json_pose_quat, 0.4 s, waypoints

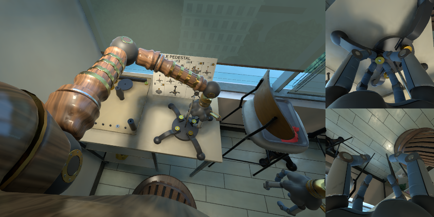R 304 -500 933, 0 0 -100, 0 100 0, 80, tips 0 -50 179, 50 0 179, 0 50 179, -50 0 179. L 556 -40 929, -7 8 -99, -93 -37 4, 33, tips 0 27 179, 26 0 179, 0 -26 178, -27 0 179. Base. Camera 102 18 1703, 52 17 -84, 31 -95 0
{"right": {"position": [0.304, -0.500, 0.933], "rotation": [0.001, 0.000, -1.000, -0.001], "gripper": 0.080, "thumb": [0.000, -0.050, 0.179], "index": [0.050, 0.000, 0.179], "middle": [0.000, 0.050, 0.179], "ring": [-0.050, 0.000, 0.179]}, "left": {"position": [0.556, -0.040, 0.929], "rotation": [0.013, -0.825, 0.563, 0.052], "gripper": 0.033, "thumb": [0.000, 0.027, 0.179], "index": [0.026, 0.000, 0.179], "middle": [0.000, -0.026, 0.178], "ring": [-0.027, 0.000, 0.179]}, "base": [0.000, 0.000, 0.000]}

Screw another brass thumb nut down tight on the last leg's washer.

{"right": {"gripper": 0.079}, "left": {"position": [0.556, -0.040, 0.926], "rotation": [0.013, -0.824, 0.564, 0.052], "gripper": 0.021, "thumb": [0.000, 0.020, 0.179], "index": [0.020, 0.000, 0.179], "middle": [0.000, -0.020, 0.179], "ring": [-0.020, 0.000, 0.179]}}
